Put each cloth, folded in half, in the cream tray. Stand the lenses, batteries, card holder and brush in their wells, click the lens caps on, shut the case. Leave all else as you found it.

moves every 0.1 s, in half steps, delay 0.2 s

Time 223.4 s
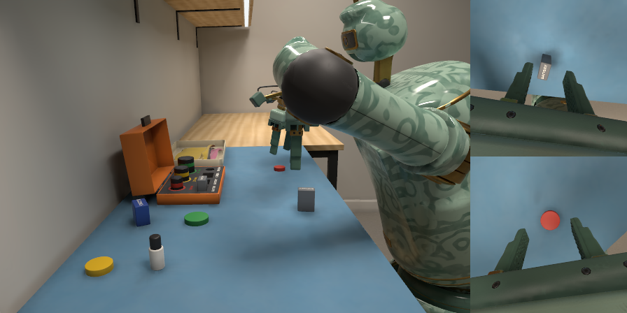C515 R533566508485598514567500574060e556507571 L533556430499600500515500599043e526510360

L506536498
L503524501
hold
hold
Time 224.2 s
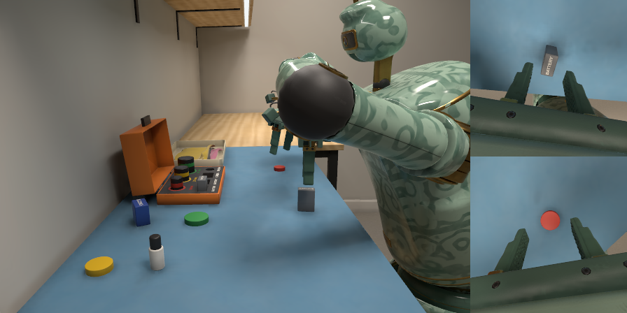C515 R533566508485598514567500574060e556507571 L537563429500600500517500599043e524515359

L502536499500500500494
L501532502
L501520502
L500510500
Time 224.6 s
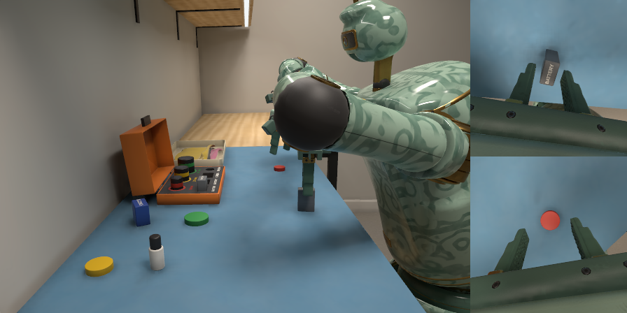C515 R533566508485598514567500574060e556507571 L537571429500600500517500599036e523518359

L502502499
hold
hold
L500500500500502500471
hold
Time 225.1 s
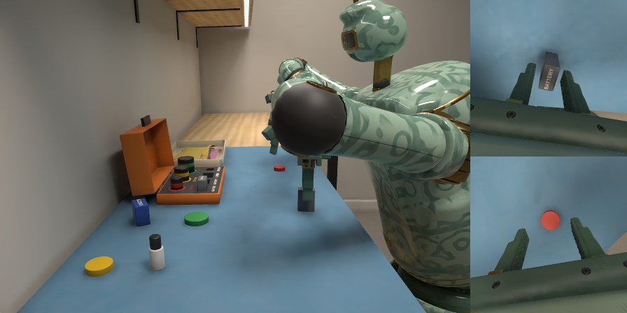C515 R533566508485598514567500574060e556507571 L537573429500600500517500599036e522520359

hold
hold
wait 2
L502472499
L500446500500498500500
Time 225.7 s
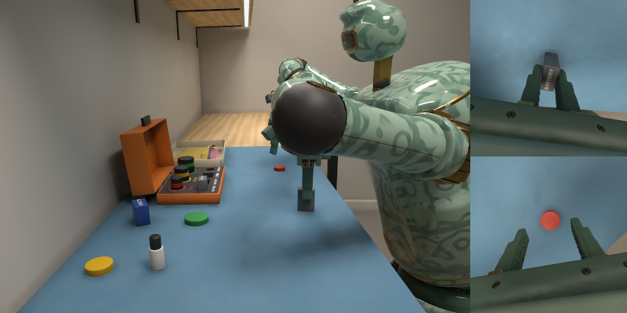C515 R533566508485598514567500574060e556507571 L537573429500600500518500598019e522520359

L497442502500490500500
L493454505500482500500
L484466509500474500500
L476476512501468502500
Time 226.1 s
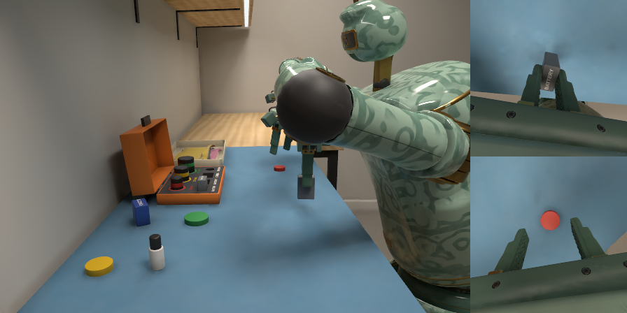C515 R533566508485598514567500574060e556507571 L537564429500600500515500599019e524515359

L470482516501466502500
L463484521501466502500
L457486522500466500500
L454486525500466500500
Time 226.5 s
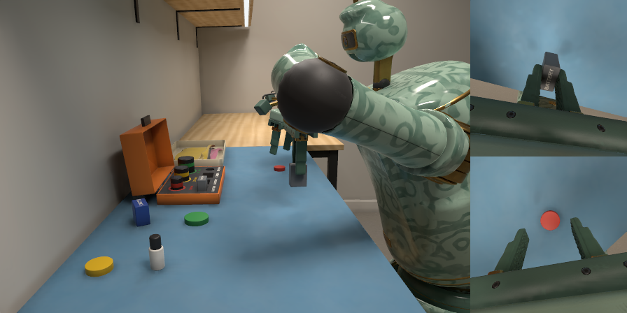C515 R533566508485598514567500574060e556507571 L532559431500600500493500600019e524513361

L452488526499466503500
L451490527499466503500
L451494527501466502500
L452494529501466502500
